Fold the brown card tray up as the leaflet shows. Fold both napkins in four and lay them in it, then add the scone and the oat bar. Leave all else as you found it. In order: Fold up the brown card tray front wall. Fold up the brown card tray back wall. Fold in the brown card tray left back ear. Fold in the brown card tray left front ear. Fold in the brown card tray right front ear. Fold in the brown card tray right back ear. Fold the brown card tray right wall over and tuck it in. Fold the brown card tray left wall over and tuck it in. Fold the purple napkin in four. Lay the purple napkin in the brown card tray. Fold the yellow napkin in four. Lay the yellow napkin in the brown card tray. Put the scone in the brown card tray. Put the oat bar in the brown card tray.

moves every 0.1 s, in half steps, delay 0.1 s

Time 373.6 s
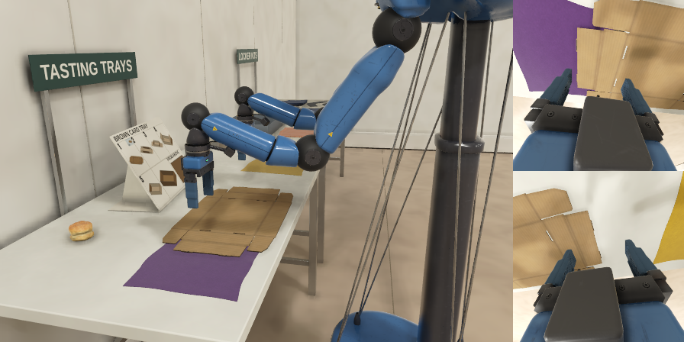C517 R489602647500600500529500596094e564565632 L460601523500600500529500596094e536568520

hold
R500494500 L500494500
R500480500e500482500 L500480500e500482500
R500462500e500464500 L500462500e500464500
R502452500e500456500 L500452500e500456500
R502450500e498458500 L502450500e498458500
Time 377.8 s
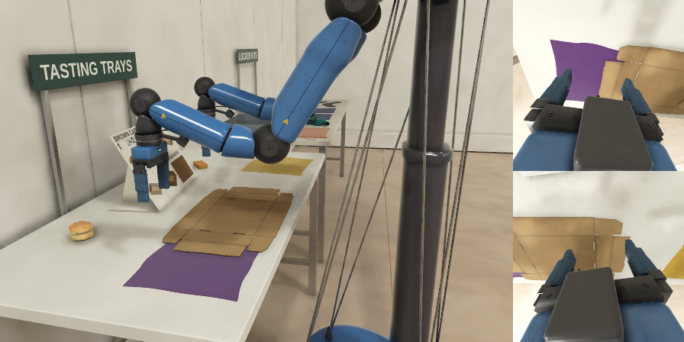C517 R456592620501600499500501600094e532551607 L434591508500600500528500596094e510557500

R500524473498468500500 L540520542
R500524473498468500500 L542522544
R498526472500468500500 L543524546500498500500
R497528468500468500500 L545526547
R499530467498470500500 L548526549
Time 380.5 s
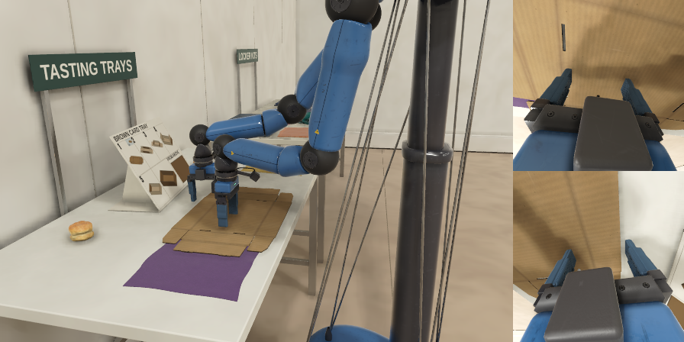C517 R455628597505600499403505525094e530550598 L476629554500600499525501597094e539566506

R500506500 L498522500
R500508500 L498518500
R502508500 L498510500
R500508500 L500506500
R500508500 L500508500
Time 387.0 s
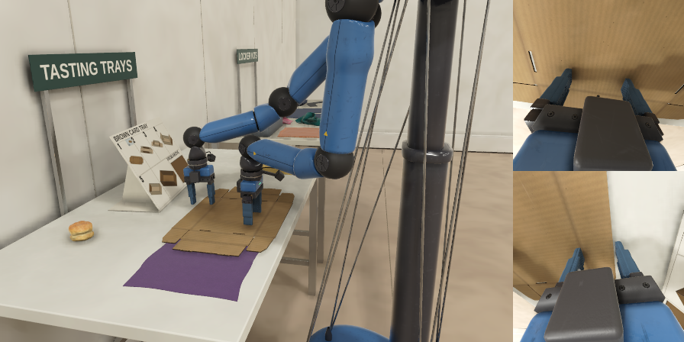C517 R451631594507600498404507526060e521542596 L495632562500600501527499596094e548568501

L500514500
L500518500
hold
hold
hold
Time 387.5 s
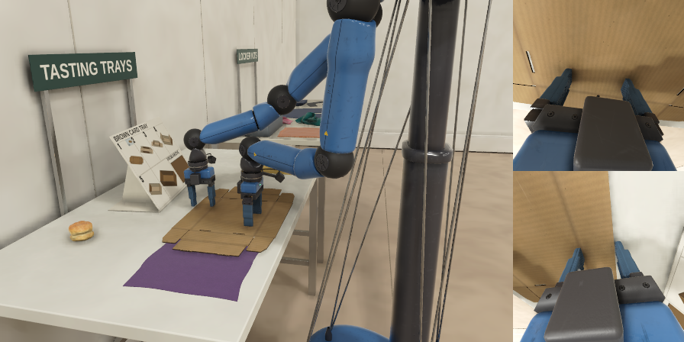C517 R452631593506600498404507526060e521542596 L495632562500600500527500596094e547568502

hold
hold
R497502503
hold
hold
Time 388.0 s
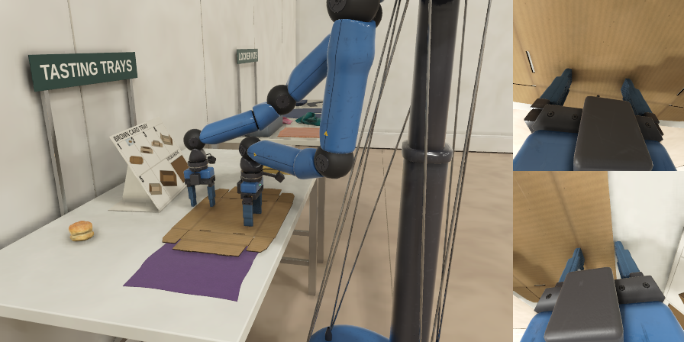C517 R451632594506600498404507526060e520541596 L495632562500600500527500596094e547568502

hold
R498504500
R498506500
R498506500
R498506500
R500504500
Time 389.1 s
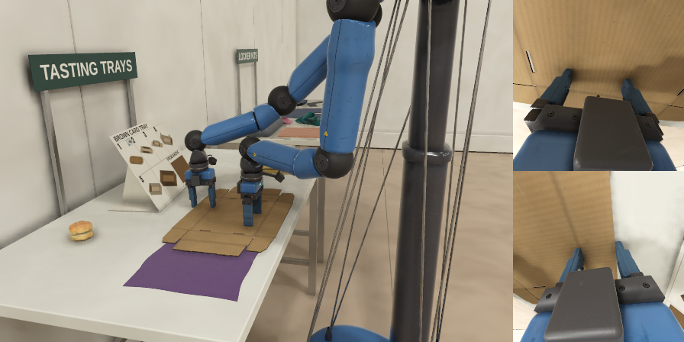C517 R452632593506600499404506526060e522543596 L495632562500600500527500596094e547568502

R502498502
R502496500
R504494499
R504492501
R504492501
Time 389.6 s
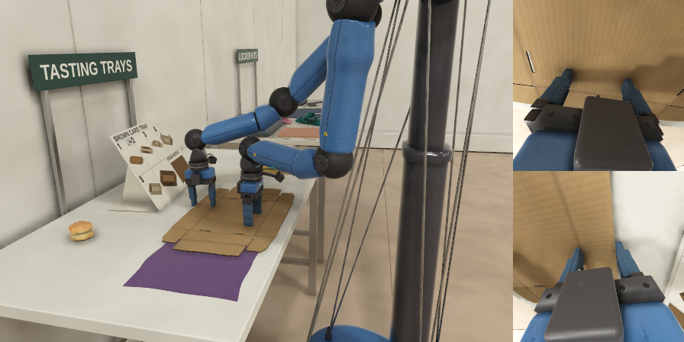C517 R452631593506600499404506526060e523544596 L495632562500600500527500596094e547568502

R504494499
R504496499
hold
hold
R506494499
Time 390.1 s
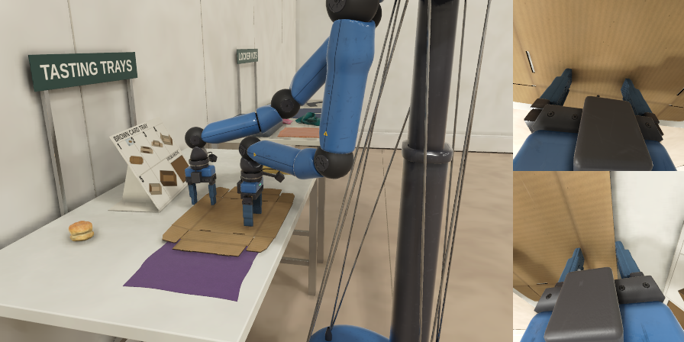C517 R452630593506600499404506526060e524545596 L495632562500600500527500596094e547568502

R506488499
R508486498
R510486498
R506484499
R506486499
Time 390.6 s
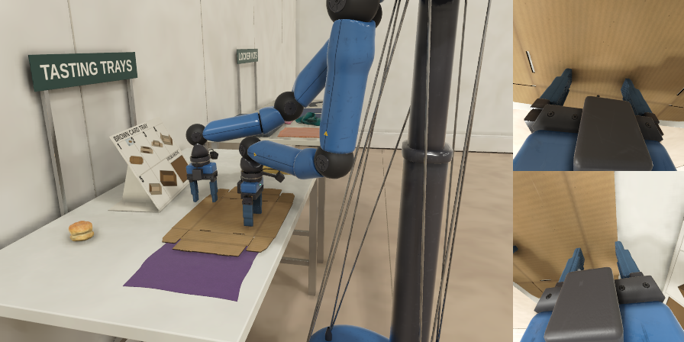C517 R454626593506600498404506526060e528548596 L495632562500600500527500596094e547568502

R506486499
R508488498
R510490498
R510490498
R512492497
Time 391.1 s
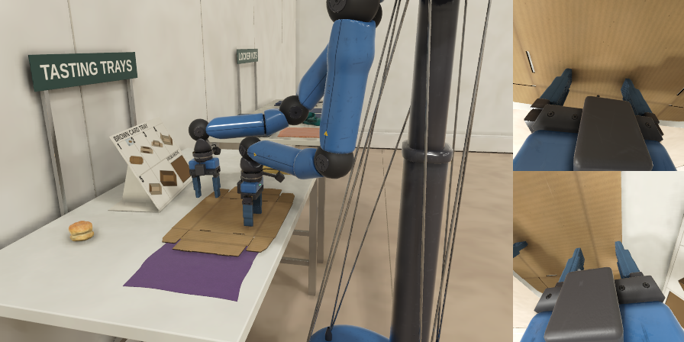C517 R457622592506600498404506526060e532551596 L495632562500600500527500596094e547568502

R514492497
R516496497
R516498497
R518502496
R520506496
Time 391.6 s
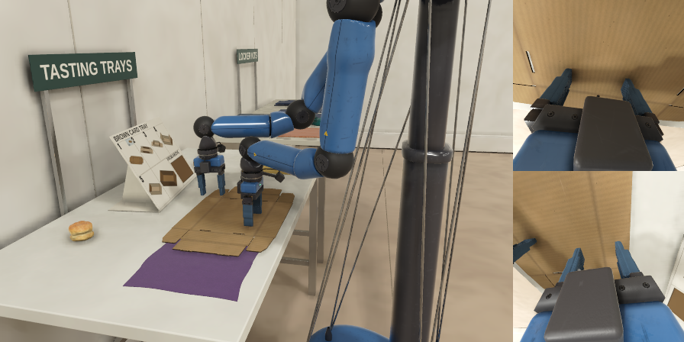C517 R462621591506600498404506526060e538555596 L495632562500600500527500596094e547568502

R519508494
R519508494
R521506495
R523506495
R521506495
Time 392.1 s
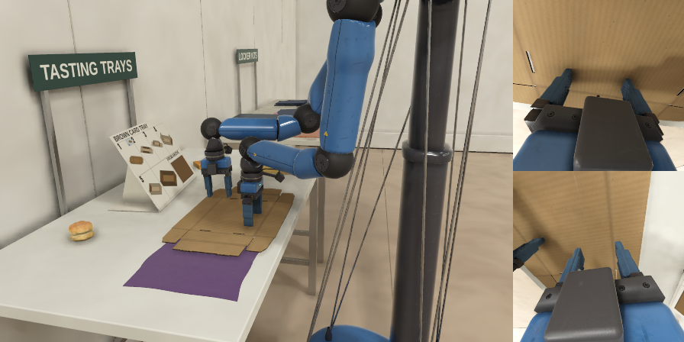C517 R468622589506600498404506526060e544559595 L495632562500600500527500596094e547568502

R520504496
R510504498
R500502500
R486500503
R477498507
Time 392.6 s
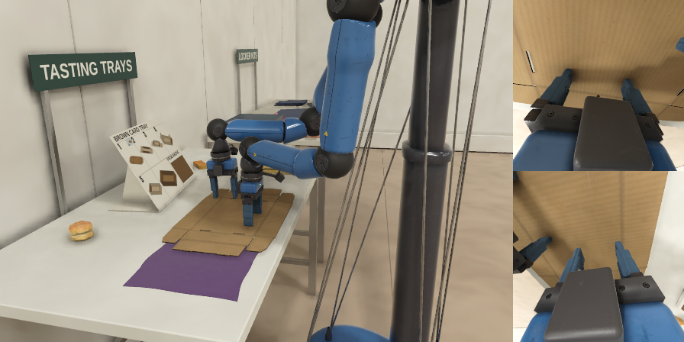C517 R472622588506600498404507526060e546560595 L495632562500600500527500596094e547568502

R471498508
R471498508
R481498506
hold
R496502501
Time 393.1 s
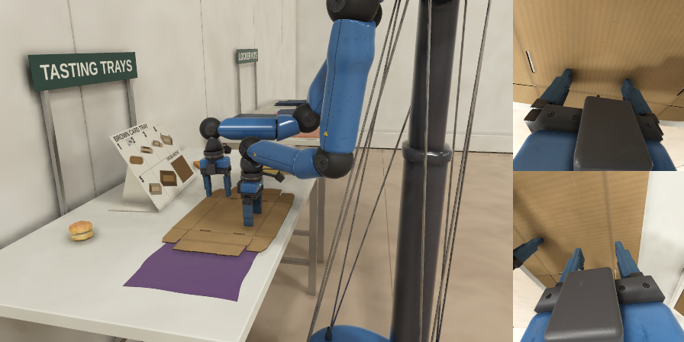C517 R466622590507600498404507526060e541557595 L495632562500600500527500596094e547568502

hold
hold
R487504505
R473506508 L498518500
R463506510 L498520500
R459506511
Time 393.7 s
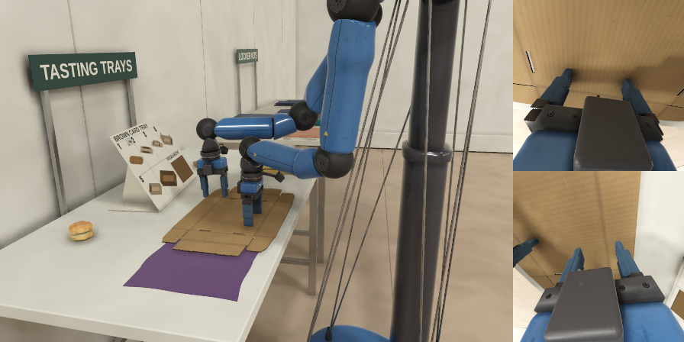C517 R461623591507600498404507526060e536554596 L495632562500600500527500596094e547568502

R456508512
R454514514500500502500
R462522513 L496522501
R473530508
R484534503
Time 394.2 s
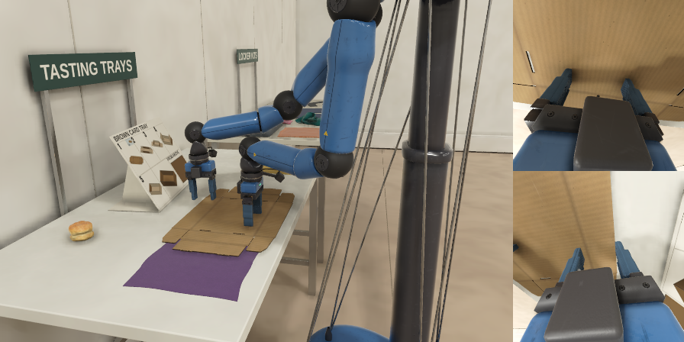C517 R452627594506600499404506526060e523544596 L495632562500600500527500596094e547568502

R492532502
R498526502
R498518502 L494524501
R496510501
R496506501
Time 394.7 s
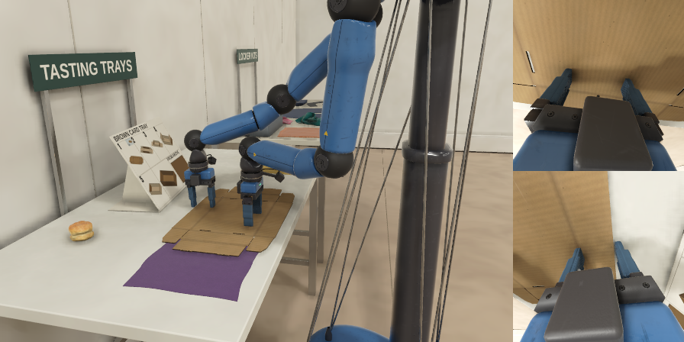C517 R451632594506600499404506526060e520541596 L495632562500600500527500596094e547568502

hold
hold
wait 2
R494504501
R492506502
hold
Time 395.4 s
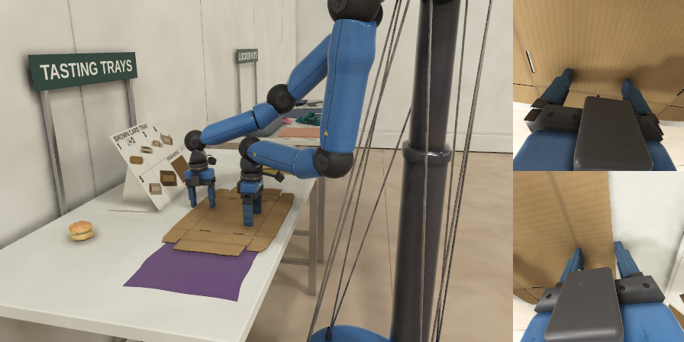C517 R451633594506600499404506526059e519540596 L495632562500600500527500596094e547568502

hold
R498506500
R502506500
R506506499
R506504499
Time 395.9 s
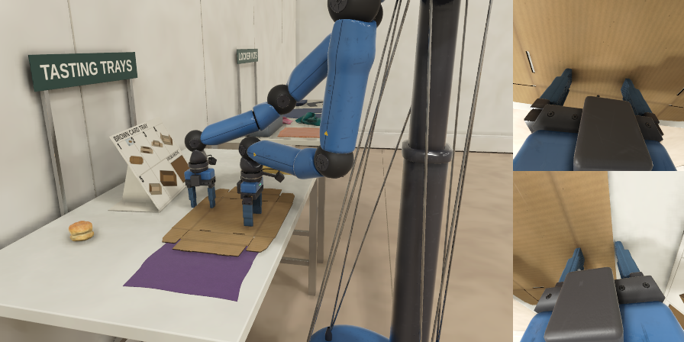C517 R452633594505600499404505526060e522543596 L495632562500600500527500596094e547568502

R506500499
R506494499
R508490498
R510486498
R512484497
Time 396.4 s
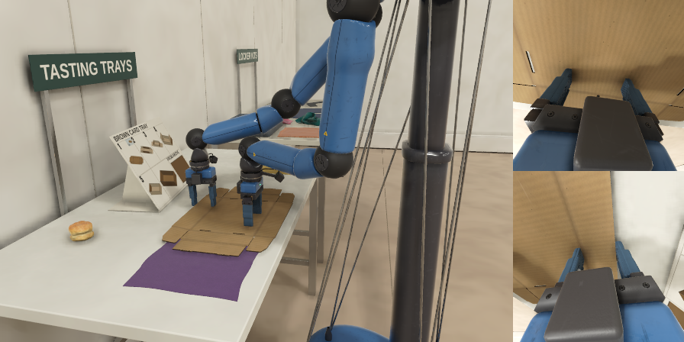C517 R452630593504600499404504526061e525546596 L495632562500600500527500596094e547568502

R516480497
R521478495
R523480495
R520492496
hold
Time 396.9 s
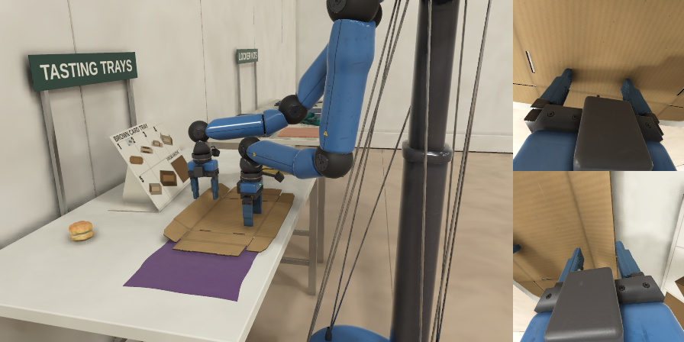C517 R455623593503600499404503526061e531551596 L495632562500600500527500596094e547568502

hold
hold
R516500497
R523492495
R529492494
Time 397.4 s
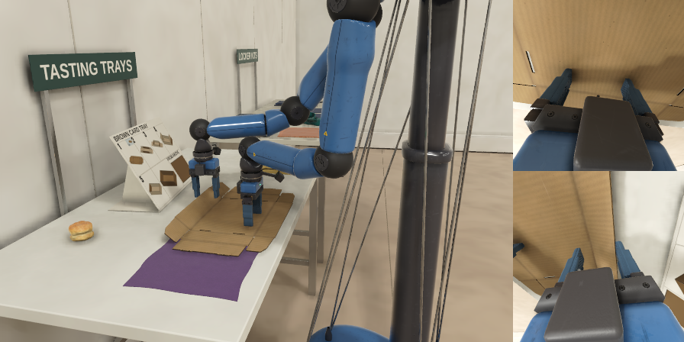C517 R457622592504600499404504526060e534552596 L495632562500600500527500596094e547568502

R521488493
R519490494
R518496496
R510500498
hold
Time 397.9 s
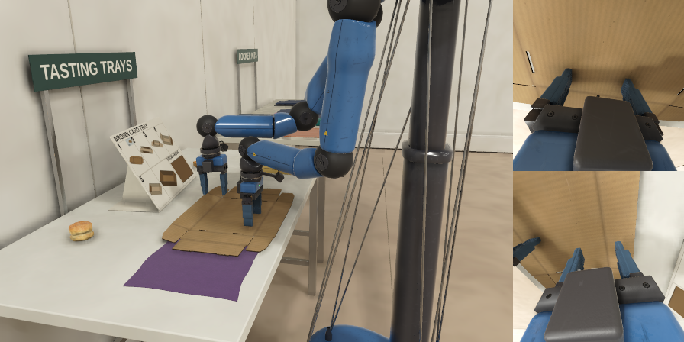C517 R464620590505600499404506526060e540556595 L495632562500600500527500596094e547568502

hold
hold
R483502506
R467502509
R457504511
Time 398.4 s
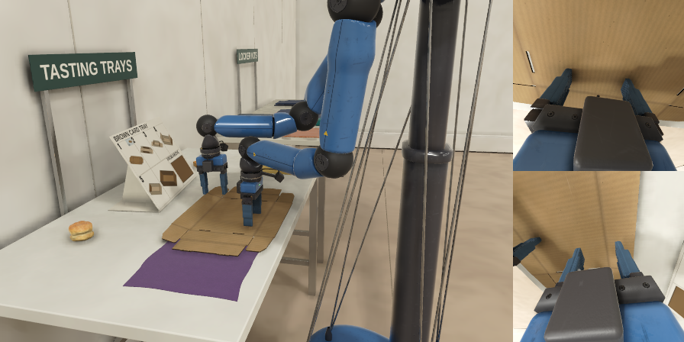C517 R461619591506600499404506526060e536554596 L495632562500600500527500596094e547568502

R454508514
R454516514
R459526511
R473536508
R487544505500500498500
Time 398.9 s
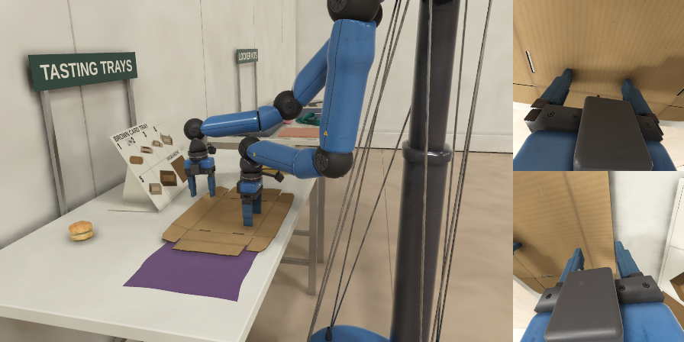C517 R451625594506600499404506526060e524545596 L495632562500600500527500596094e547568502

R494542501
R498532500
R504520499
R510506498
R512494497
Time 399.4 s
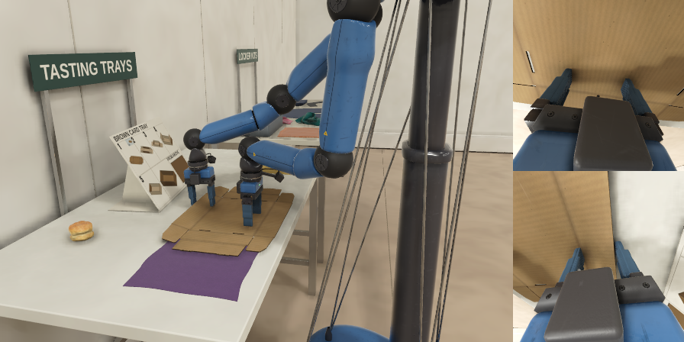C517 R452631593506600498404507526060e522543596 L495632562500600500527500596094e547568502

R512488497
R516486497
R520484496
R523484493
R527486492
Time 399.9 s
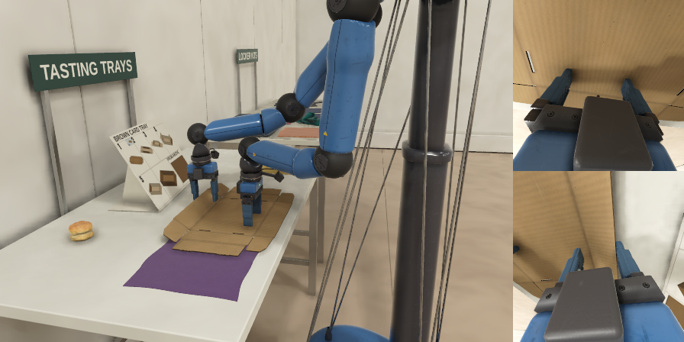C517 R455625593505600499404505526061e530550596 L495632562500600500527500596094e547568502

R529490492
R533492491
R537498490
R539506489
R539512491
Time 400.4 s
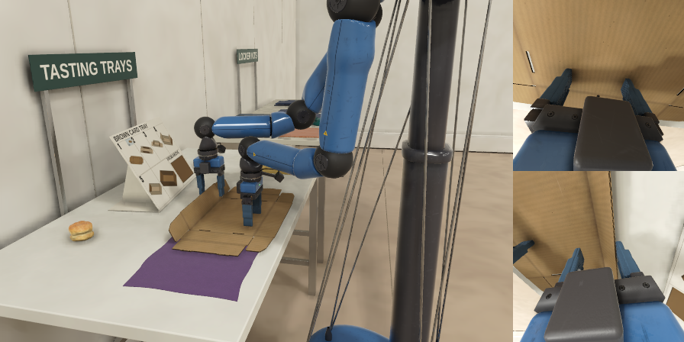C517 R462621591504600499404504526061e538555595 L495632562500600500527500596094e547568502

R537512492
R529510494
R525510494
R523514495
R523514495
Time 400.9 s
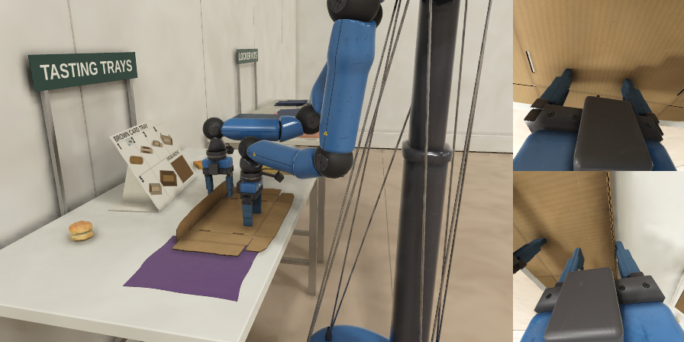C517 R469622589505600499404505526060e545559595 L495632562500600500527500596094e547568502

R521514495
R518514496
hold
R506510499
hold
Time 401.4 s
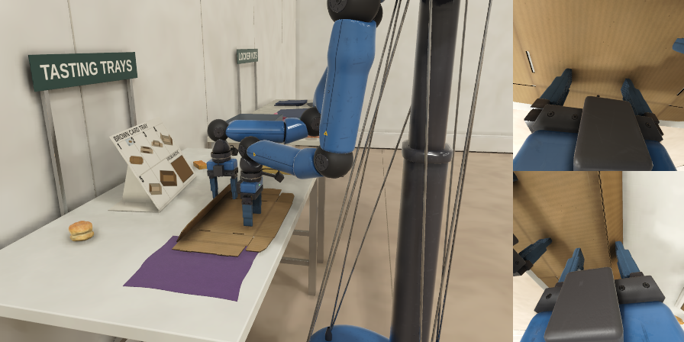C517 R472623588505600499404505526060e548560595 L495632562500600500527500596094e547568502

hold
hold
R491504504
R477498507
R469496509
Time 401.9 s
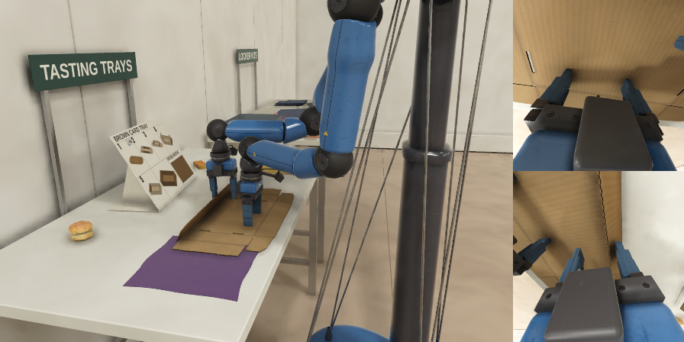C517 R469622589505600499404506526060e545559595 L495632562500600500527500596094e547568502

R469498509
R469498509
R471498508
R479498507
hold
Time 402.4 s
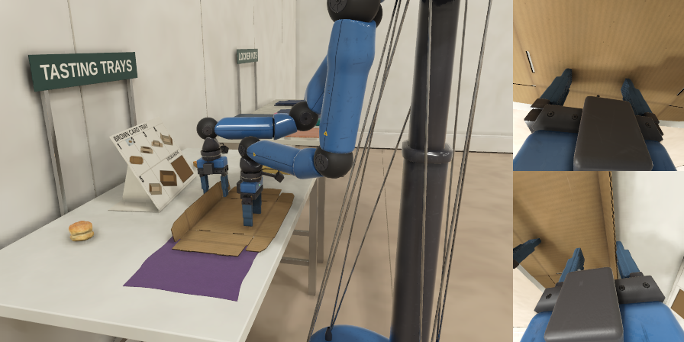C517 R463621591507600498404507526060e538555595 L495632562500600500527500596094e547568502

hold
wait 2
R502504500500500500488
R506506499500500500478
R512510497
R514510497
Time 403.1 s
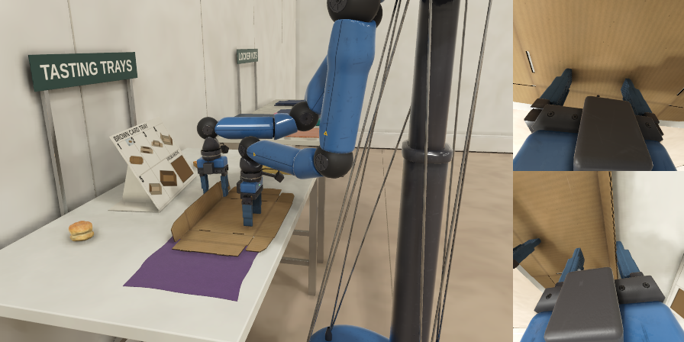C517 R464622590506600499404506526060e540556595 L495632562500600500527500596094e547568502

R518510496
R521512495
R523516495
R521518495
R518518496
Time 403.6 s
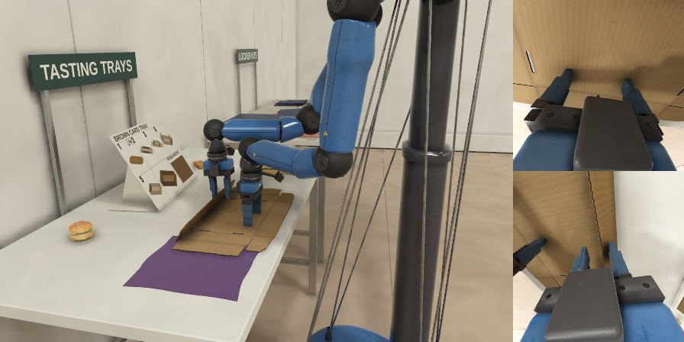C517 R470624589505600499404505526038e545559595 L495632562500600500527500596094e547568502

R514518497
R512518497
R510516498
hold
hold
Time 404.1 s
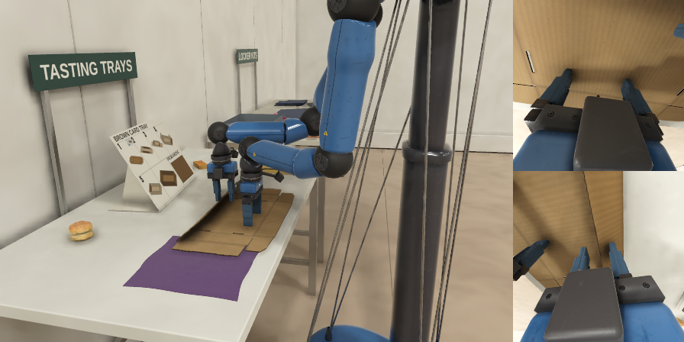C517 R471625588504600499404505526039e548560595 L495632562500600500527500596094e547568502

hold
hold
hold
R495502503
R485492505
